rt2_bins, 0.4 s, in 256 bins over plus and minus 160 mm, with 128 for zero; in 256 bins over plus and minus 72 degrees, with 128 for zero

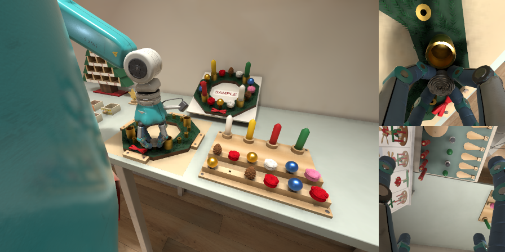R 519 -256 407, 0 0 -100, 0 100 0, 126, tips 0 -73 123, 72 0 123, 0 72 123, -72 0 123. L 250 451 32, 0 1 -100, 36 -93 -1, 24, tips 0 18 123, 18 0 123, 0 -19 123, -19 0 122. Base. Head 57 31. Camera 125 74 314, 47 72 -51, 83 -55 0

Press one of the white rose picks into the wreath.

0 128 128 128 128 128 128 0 128 128 128 128 128 128 128 128 128 128 128 128 128 128 132 128 128 128 204 128 138 132 142 128 134 128 114 134 115 128 134 128 128 128 128 128
